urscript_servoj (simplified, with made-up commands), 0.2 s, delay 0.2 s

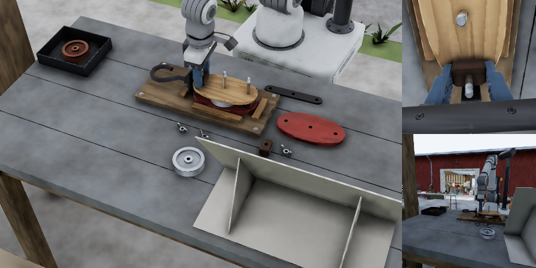R joints 5 8 124 0 47 -104, 452 -35 902, 0 -1 -100, 99 17 0, 39. Torso joints 387. Base. Camera 1413 615 1932, -56 -39 -73, -53 84 -4
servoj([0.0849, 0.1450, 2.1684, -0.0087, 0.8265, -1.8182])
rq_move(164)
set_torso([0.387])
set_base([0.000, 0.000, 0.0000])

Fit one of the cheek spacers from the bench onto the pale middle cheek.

servoj([0.0848, 0.1440, 2.1676, -0.0086, 0.8285, -1.8182])
rq_move(127)
